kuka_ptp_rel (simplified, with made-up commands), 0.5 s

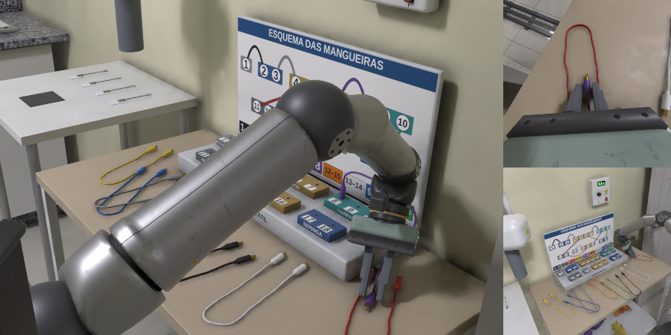R joints 56 57 22 72 -29 89 -8, 389 -397 20, -54 19 -82, 33 94 0, 19. Torso joints 457. Base. Camera -427 -232 639, 90 5 -43, 6 -100 1

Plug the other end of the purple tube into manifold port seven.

PTP_REL {A1 -0.02, A2 0.08, A3 -0.02, A4 -0.07, A5 -0.02, A6 0.05, A7 -0.01}
GRIP(0.0)
